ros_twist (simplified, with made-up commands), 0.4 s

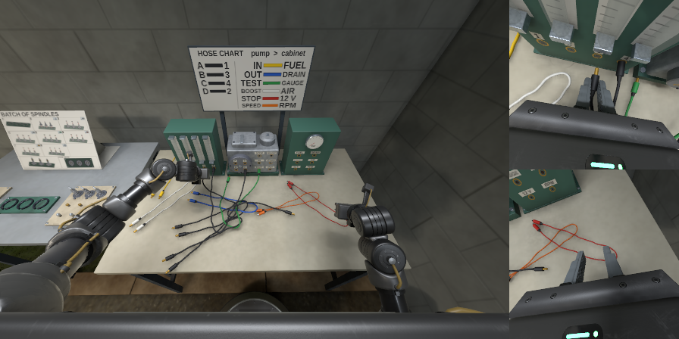R 453 -341 141, 62 -18 -76, -18 -98 8, 33. L 667 256 73, 58 0 -81, 1 -100 0, 13. Base. Head 0 48. Camera 129 0 718, 67 0 -74, 0 -100 0

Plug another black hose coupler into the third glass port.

right_twist: {linear: {x: 0.000, y: 0.000, z: 0.000}, angular: {x: 0.00, y: 0.00, z: 0.00}}
right_gripper: {position: 0.033}
left_twist: {linear: {x: 0.047, y: 0.005, z: 0.002}, angular: {x: 0.00, y: 0.00, z: 0.00}}
left_gripper: {position: 0.000}
cmd_vel: {linear: {x: 0.000, y: 0.000}, angular: {z: 0.000}}
head: {pan: 0.00, tilt: 0.00}
